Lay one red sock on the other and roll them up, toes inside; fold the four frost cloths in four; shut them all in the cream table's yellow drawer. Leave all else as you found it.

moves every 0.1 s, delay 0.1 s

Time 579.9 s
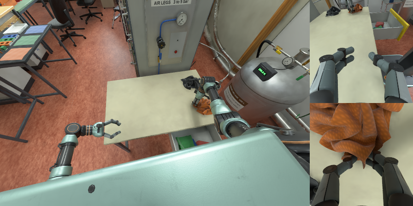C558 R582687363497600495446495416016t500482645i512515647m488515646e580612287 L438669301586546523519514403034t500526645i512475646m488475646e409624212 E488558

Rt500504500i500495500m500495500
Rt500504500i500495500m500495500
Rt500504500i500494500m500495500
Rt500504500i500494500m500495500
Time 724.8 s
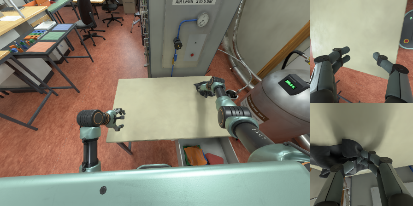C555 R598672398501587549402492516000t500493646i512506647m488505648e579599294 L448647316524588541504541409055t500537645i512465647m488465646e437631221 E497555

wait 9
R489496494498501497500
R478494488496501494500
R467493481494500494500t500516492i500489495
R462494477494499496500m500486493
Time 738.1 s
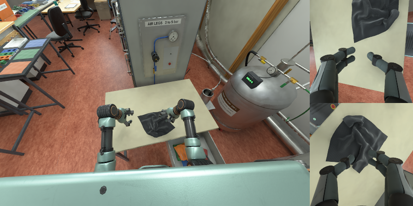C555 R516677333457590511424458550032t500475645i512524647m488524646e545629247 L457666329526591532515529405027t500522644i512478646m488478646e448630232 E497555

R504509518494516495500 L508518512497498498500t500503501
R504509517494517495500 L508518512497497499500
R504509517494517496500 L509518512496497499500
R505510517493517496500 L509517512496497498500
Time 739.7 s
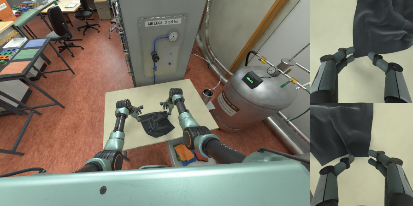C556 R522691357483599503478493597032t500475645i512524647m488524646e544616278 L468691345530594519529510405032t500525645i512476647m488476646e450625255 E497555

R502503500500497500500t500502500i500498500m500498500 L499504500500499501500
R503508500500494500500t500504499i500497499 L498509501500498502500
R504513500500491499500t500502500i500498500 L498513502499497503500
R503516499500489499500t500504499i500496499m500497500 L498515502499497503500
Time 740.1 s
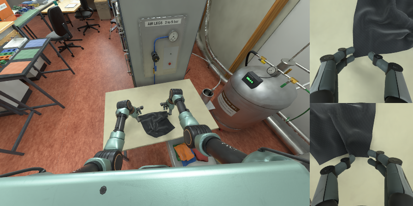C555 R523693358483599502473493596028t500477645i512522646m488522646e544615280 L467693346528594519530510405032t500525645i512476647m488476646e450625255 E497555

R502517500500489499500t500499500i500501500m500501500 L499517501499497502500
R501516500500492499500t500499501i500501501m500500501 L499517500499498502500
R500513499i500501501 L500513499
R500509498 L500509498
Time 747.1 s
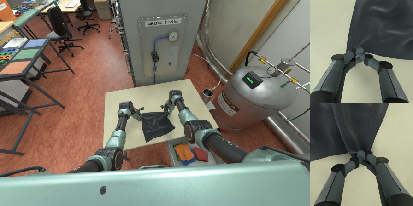C556 R524698358485599501460493592000t500497645i512499646m488503647e545612284 L467698346524595519533510406000t500503643i512498645m488498645e450624257 E497555

R500499500509502504500 L504500507514508498500
R500499501511502504500 L504500508516509498500i500497501
R500499502511502504500 L503501507517510498500t500503500
R500499502510502504500 L503502507516509498500
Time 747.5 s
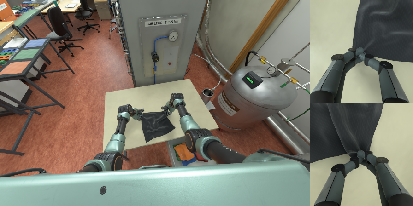C555 R523698359480597514463480591000t500497645i512499646m488503647e545617276 L469698350530589534523528407000t500503643i512497645m488497645e450626253 E497555

R499499503510502504500 L503505506512507498500m500496502
R500500502509502504500 L502507506508505499500
R500500501506501503500 L500508505504502500500t500502501
R500499501504500501500 L500507502
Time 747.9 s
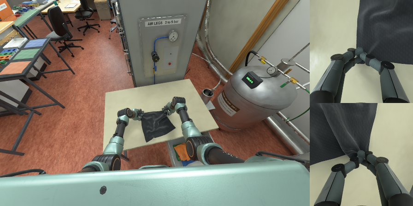C555 R523698361475593526467466588000t500497645i512499646m488503647e547622269 L470700353535583544515541410000t500505643i512496646m488495646e448627251 E497555

L500503500t500495498i500503499m500505498
Lt500483492i500515494m500512494
Lt500481491i500518493m500514493
L500499499t500487495i500513495m500509496
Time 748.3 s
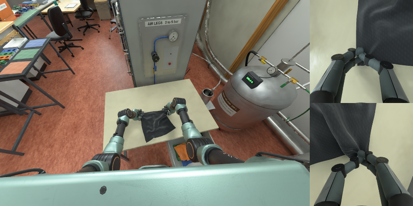C555 R523698361475592528467464587000t500497645i512499646m488503647e547622268 L470702354535582545515542411000t500502642i512498646m488497645e448626252 E497555

R500499500 L500500500t500486494i500514494m500511495
R500499503 L499499504t500484491i500516492m500514493
R499499506501501501500 L497499509t500482489i500518490m500516492
R499500509502501501500 L496499513t500480488i500519489m500517491
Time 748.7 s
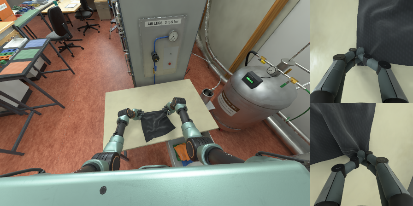C555 R523698362475592528467464587000t500497645i512499646m488503647e547622269 L469702355535583545515542411000t500500643i512499646m488497646e447626254 E497555

R498500511502501501500 L495499516
R498500512 L495499516i500519490
R498499512502501500500 L494499516t500481489
R498499511503501500500 L494499516
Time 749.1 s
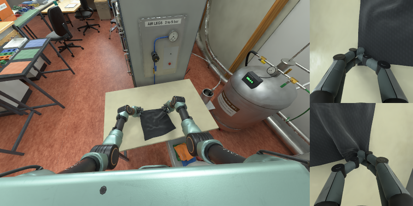C555 R522698367474592531468462587000t500497645i512499646m488503647e547620273 L467702362535582545515542411000t500499643i512499646m488497645e446623261 E497555

R498500510502501501500 L494499516m500517491
R498499511502501501500 L495499516t500481488i500519489
R498499512502501501500 L495500516
R497500512502500501500 L496500516
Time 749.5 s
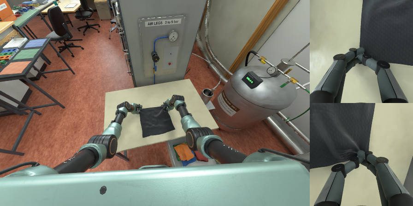C555 R521699372474590534470459586000t500497645i512499646m488503647e547617278 L465702369535582545515542411000t500498643i512499646m488497646e443618270 E497555

R498500511502500501500 L495500515
R499499508 L496500512
R499499505501501500500 L496499507
hold
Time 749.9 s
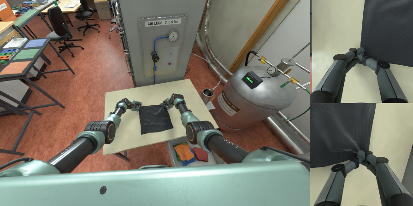C555 R520699376473589536471457585000t500497645i512499646m488503647e547613283 L463702375535582545516542411000t500498643i512499646m488497645e441609282 E497555

hold
hold
hold
hold
hold
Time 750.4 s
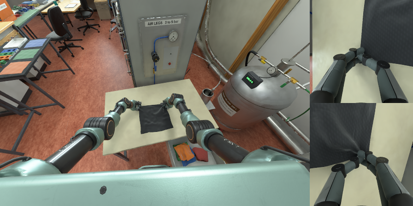C555 R520699377473589536471456585000t500497645i512499646m488503647e547612284 L463702376534582545516542411000t500498643i512499646m488497646e441606285 E497555

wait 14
R500497499t500521487i500483490 L501495497500501499500
R500495499t500510493i500494495m500491494 L501490495t500493495i500508495m500507496
R500491498499500500500t500485500i500519501m500515500 L501483492499499500500t500519502i500484500m500486501
R500488497497500500500t500469501i500534501m500533500 L501480489497498501500t500538503i500470501m500471501
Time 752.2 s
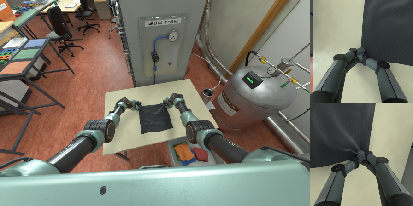C556 R520698376473589536471457585000t500497645i512500646m488503647e547612283 L463701375535582544515542410000t500499643i512499647m488497646e441610281 E497555

R500485496496501500500t500470502i500537501m500532501 L500479487496498502500i500466500
R500486495495501500500t500474501m500523500 L499483487495498502500t500526500i500475500m500477500
R499490494494501499500m500512499 L500489486494498501500t500512499i500486499m500486499
R499493493493501499500t500493500 L500493486494498501500m500491500
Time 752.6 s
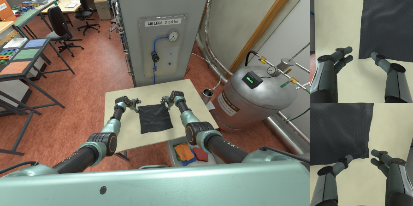C555 R520694376473591532472461588049t500467646i512534647m488533647e546613282 L463693371532585541517537409049t500535646i512467647m488470647e443618271 E497555

R499495492493501500500m500503500 L500495484493498501500
R499495491493501500500 L501495483493498502500
R498495490493501500500 L501496482493498502500
R497495488493501500500 L501496482493498502500
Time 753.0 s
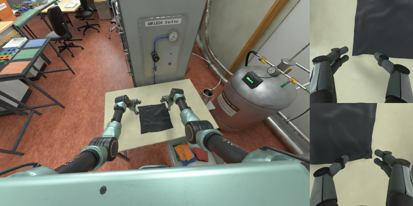C556 R520692372474594523473470592061t500460646i512539647m488539647e546612283 L463692364530589533519529406062t500540645i512461646m488461647e445620267 E497555

R497497487493501500500 L500497481493498501500
R496497485493501500500 L500497480493498501500
R495497484492501500500 L500498478493498501500
R495498483492501500500 L501497478493498502500
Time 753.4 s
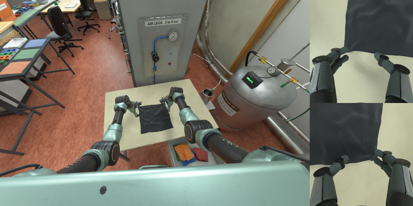C556 R518691368475596514474479594062t500460646i512539647m488539647e545612284 L463691357527593525521520404062t500540645i512461646m488461647e446622263 E497555

R495498483493501500500 L501498477492498502500
R496498482493501500500 L501498478493498502500
R496498484494500500500 L501499481494499501500
R497498488496500500500 L501499485496499501500
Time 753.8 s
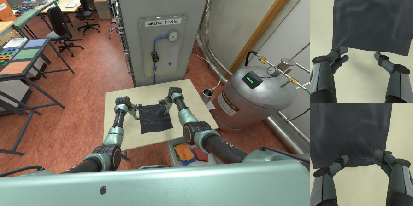C556 R516690361475597504476489596062t500460646i512539647m488539647e543613282 L463690348524596516524511403062t500540645i512461646m488461647e449624259 E497555

hold
L500499496
R500499499
hold
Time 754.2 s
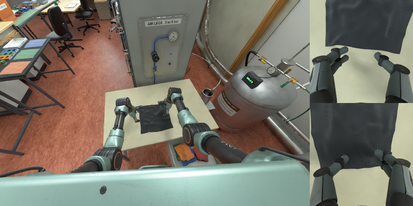C555 R516690358475597501476493597062t500460646i512539647m488539647e543613281 L463690344523596513524507403062t500540645i512461646m488461647e449624257 E497555

B500500499
B500500491
B500500480
B500500475
B501500483
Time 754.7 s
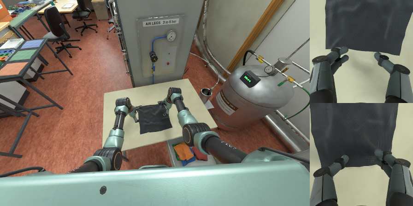C555 R516690358475597501476493597062t500460646i512539647m488539647e543613281 L464690344523596513524507403062t500540645i512461646m488461647e450624257 E497555

hold
hold
hold
hold
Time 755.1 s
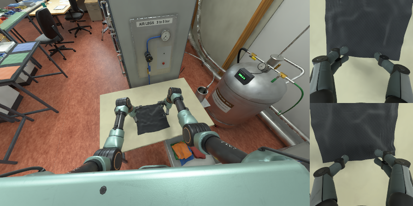C556 R515690358475597501476493597062t500460646i512539647m488539647e543613281 L463690344523596513524507403062t500540645i512461646m488461647e449624257 E497555

L500499499
hold
hold
hold
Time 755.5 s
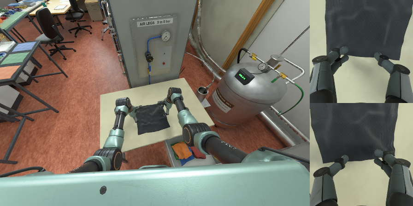C555 R516690358475597501476493597062t500460646i512539647m488539647e543613281 L463690344523596513524507403062t500540645i512461646m488461647e449624257 E497555

R501503498500500498500 L500504499500500501500
R502508497500501496500 L500508500499501502500
R502514496500501494500 L500514500498501503500
R502516497500501493500 L500516501498501503500
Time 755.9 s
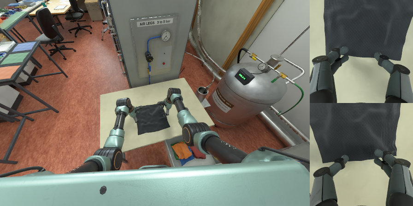C555 R516692358477597501476494597062t500460646i512539647m488539647e543613282 L463692344522597512524507403062t500540645i512461646m488461647e450624258 E497555

R501518497500501493500 L501518500498501503500
R500517499500501494500 L500517500
R500514498 L500514499499500502500
R501509499 L499510499
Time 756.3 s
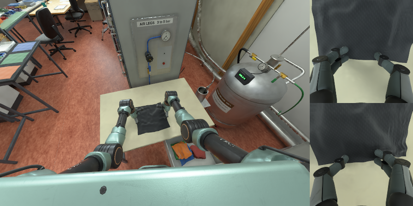C556 R517700357486599500477496597062t500460646i512539647m488539647e541610285 L463699345519598509522505403062t500540645i512461646m488461647e450622262 E497555

hold
L500500499
R501500498
hold
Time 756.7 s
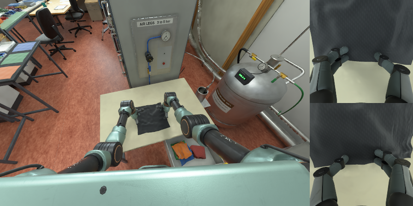C555 R517702357487599501477497597062t500460646i512539647m488539647e541607288 L463702345517598509522505403062t500540645i512461646m488461647e449622263 E497555

hold
R501500498501500500500t500504500i500496500m500496500 L500500499501500500500t500496500i500504500m500504500
Rt500505500i500495500m500495500 Lt500495500i500505500m500505500
Ri500495500m500495500 L500500499502500500500i500505500m500505500
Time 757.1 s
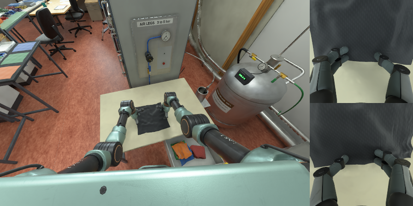C555 R517702357487599501477496597061t500460646i512539647m488538647e541607288 L463702345517598509522505403061t500540645i512462646m488461647e450622263 E497555

R500500499501500500500t500505500i500495500m500495500 Lt500495500i500505500m500505500
R500500500502500501500t500505500i500495500m500495500 Lt500495500i500505500m500505500
R500500499t500505500i500495500m500495500 Li500505500m500505500
Rt500505500i500495500m500495500 L500501499502500501500t500495500i500505500m500505500
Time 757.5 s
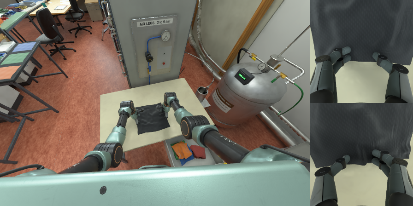C555 R517702358487599502477495597051t500464646i512533647m488533647e540608287 L463702345518598510522506403051t500536645i512468646m488467647e449622263 E497555

R500500499501500500500t500505500i500495500m500495500 Lt500495500i500505500m500506500
R500500500502500500500t500505500i500495500m500495500 L500501499502500500500i500505500m500506500
Rt500505500i500495500m500495500 L500501500502500500500t500495500i500505500m500506500
R500501499502500501500t500505500i500495500m500495500 Li500505500m500506500
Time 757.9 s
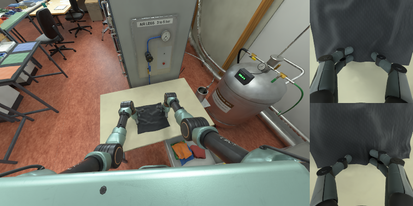C555 R517702358487599503477494597041t500468646i512527647m488527647e540609286 L463702345517598511522507403041t500532645i512474646m488474647e450622262 E497555

R500501499502500501500t500506500i500495500m500495500 L500501500503500501500t500496500i500505500m500506500
R500501499502500500500t500506500i500495500m500495500 Lt500496500i500505500m500506500
R500501499503500500500i500495500m500495500 L500502499503500501500t500496500i500505500m500506500
R500501499503500501500t500505500i500495500m500495500 Lt500496500i500505500m500506500
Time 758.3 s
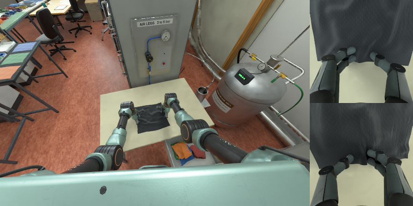C555 R517702358487599504477493597031t500473646i512521647m488521647e540611285 L463702345516598514522510403032t500529645i512479646m488481647e450623261 E497555

Rt500505500i500495500m500495500 Lt500496500i500505500m500506499
Rt500505500i500495500m500495500 Lt500496500i500505500m500506499
R500501500501500500500t500505500i500495500m500495500 Lt500496500i500505500m500505500
Rt500505500i500495500m500495500 Lt500496500i500505500m500505500
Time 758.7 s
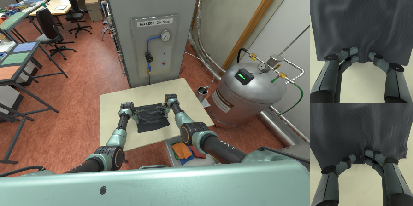C555 R517702358486599506477491597020t500478646i512516647m488515647e540613283 L463702345516598515522511403023t500526645i512485647m488487646e450623260 E497555

Rt500505500i500494500m500494500 Li500505500m500504500
Rt500505500i500494500m500494500 Lt500496501i500505500m500505500
Rt500505500i500494500m500494500 Li500505500m500505500
Rt500505500i500494500m500494500 Lt500496501i500505500m500505500
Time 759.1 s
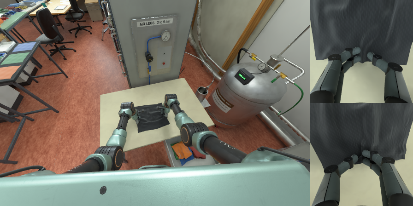C555 R517702357486599507477490597008t500484645i512510647m488509647e541613282 L463702345516598515522511403014t500523645i512491647m488493647e451623260 E497555

Rt500505500i500494500m500494500 Lt500495500i500505500m500505500
Rt500505500i500493499m500494499 Lt500495500i500505500m500505500
Rt500506500 Lt500495500i500505500m500503500
Rt500506499m500496499 Lt500495500
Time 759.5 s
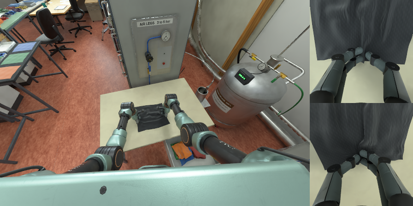C555 R517702358486599507477490597000t500488646i512503647m488504647e541613282 L463702345516598515522511403003t500518645i512496647m488498647e451623260 E497555

Rt500507497i500495498m500494498 Lt500495500
Rt500516492i500487494m500486494 Lt500494500
Rt500524486i500480489m500480489
Rt500525485i500479488m500479488 Lt500498499i500503499m500502499
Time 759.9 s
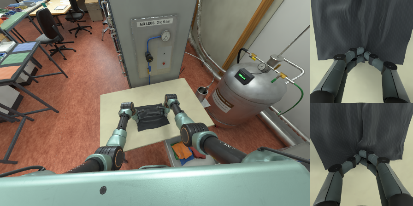C555 R517702358486599507477490597000t500490646i512502647m488503647e540613282 L463702345516598515522511403000t500515646i512498647m488498647e451623260 E497555

Rt500524486 Lt500488494i500510495m500510495
Ri500481489m500481490 Lt500480490i500517491m500516491
Lt500474486i500520488m500520489
Lt500475487
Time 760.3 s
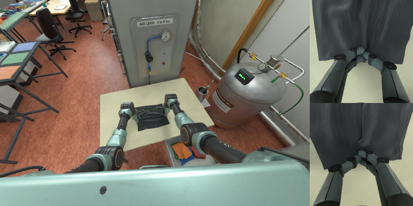C555 R517702357486599507477490597000t500492645i512501647m488501646e541613281 L463702345516598515522511403000t500513645i512500647m488499646e451623259 E497555

Li500517490
hold
hold
R500499498500500501500 L499499498500500499500
R500497498 L499497498500501498500
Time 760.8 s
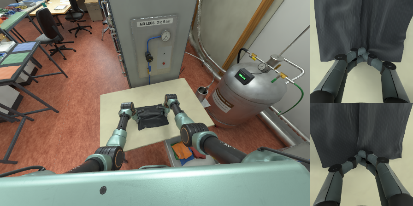C555 R517702357486599507477490597000t500492645i512501647m488501646e541613281 L463702345516597515522512403000t500512645i512502646m488500646e451623259 E497555

R500494499501500502500 L499494499501501497500
R500491499t500521489i500483491m500484491 L499491499501501497500t500483491i500510494m500515492
R501490498501500502500t500515493i500487494m500488494 L500490499501500497500t500489495i500506497m500510496
R500490498501500502500t500511495i500491496m500492496 L500491499501500496500t500490495i500505497m500509496
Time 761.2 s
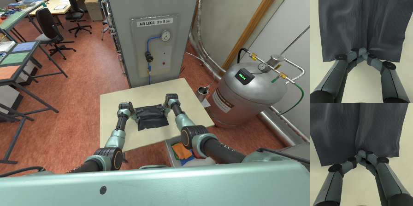C556 R517700357484598508478488597000t500492645i512501647m488500646e541615279 L463700345520597516522512403000t500511645i512504645m488500646e450624257 E497555

R501491499501500502500 L500492499501500496500t500490496
R500491499501500502500 L500492499501501497500
R501493499 L500492500501501497500
R500495499501499501500 L499494499501500498500
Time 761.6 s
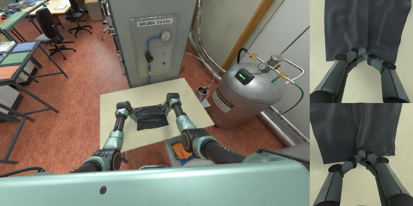C555 R517696357481598509478487597000t500491645i512501647m488501647e541617276 L463697345525595517522512403000t500512645i512503645m488500646e448625256 E497555

R500497499 Li500506497
R500498499500500501500
hold
hold
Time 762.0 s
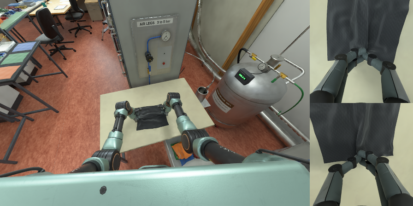C555 R517696357480598509478486596000t500491645i512501647m488501647e542617275 L463696345526595518522512403000t500512645i512503645m488500646e448625256 E497555

hold
hold
R500495499 L500495500
R500491499501500501500 L500491500501500499500
R500487499501500503500 L500487500502501498500
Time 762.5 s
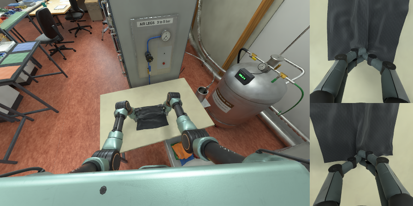C556 R517695357480597510478486596000t500491645i512501647m488501647e542617275 L463695345526595518522512403000t500512645i512503645m488500646e448625256 E497555

R500485499501500503500 L500485500503501498500
R500483500502500503500 L500483500503501499500
R500483500502500503500 L500483500503501499500
R500483500501500503500 L500483501502501498500
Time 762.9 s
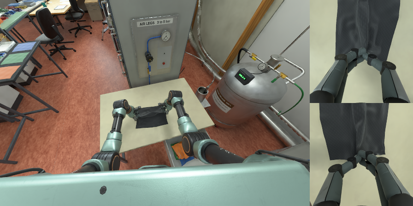C555 R517689357476596512478483596000t500491645i512501647m488501647e542619273 L463689345528594521521515404000t500512645i512503645m488500646e447626254 E497555

R500483500501499503500 L499484501502500498500
R500484500502499503500 L499484501503500498500
R500484500502500504500 L500484500503501499500
R500483499501500504500 L500483500502501499500
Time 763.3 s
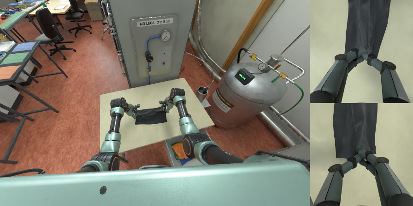C556 R517682358472595513478480596000t500491645i512501647m488501647e543620271 L463682346531592524521518404000t500512645i512503645m488500646e447626252 E497555

R501483500501500503500 L500482501502501498500
R500483500501500503500 L499483501502501498500
R500484500502500503500 L499484501503501498500
R500486500 L499487500
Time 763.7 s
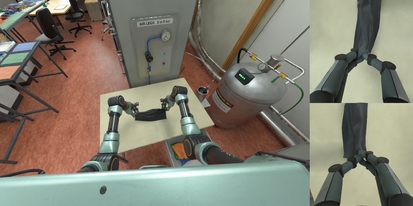C555 R516676358467593515480478595000t500491645i512501647m488501647e544621270 L463676347533591526520520404000t500512645i512503645m488500646e446627252 E497555

R500490500501500502500 L500491499
L500495499501500500500
hold
hold
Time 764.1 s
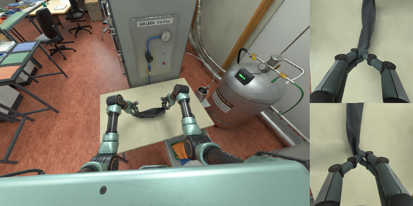C555 R516673359465592516480476595000t500491645i512501647m488501647e545621270 L463673347534590528520522405000t500512645i512503645m488500646e446627251 E497555

hold
L500499499
hold
hold
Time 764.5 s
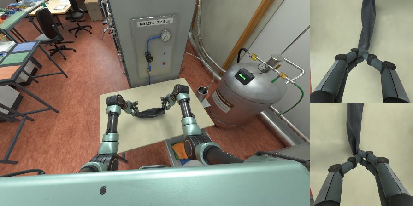C555 R516673359465592516480476595000t500491645i512501647m488501647e545621270 L463673347534590528520523405000t500512645i512503645m488500646e446627251 E497555

hold
hold
hold
hold
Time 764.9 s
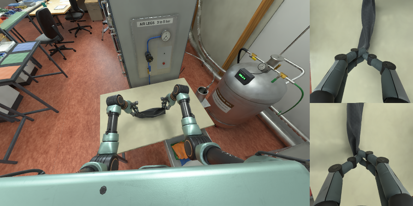C555 R516673359465592516480476595000t500491645i512501647m488501647e545621270 L463673347534590528520522405000t500512645i512503645m488500646e446627251 E497555

hold
hold
hold
hold
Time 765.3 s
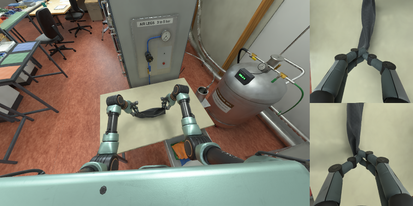C555 R516673359465592516480476595000t500491645i512501647m488501647e545621270 L463673347534590528520522405000t500512645i512503645m488500646e446627251 E497555

R503497492501500500500 L502498492501500499500
R506497485503500499500 L505497485503501498500
R508499478505500500500 L507498477505501498500
R508501474506500501500 L508501474506501498500
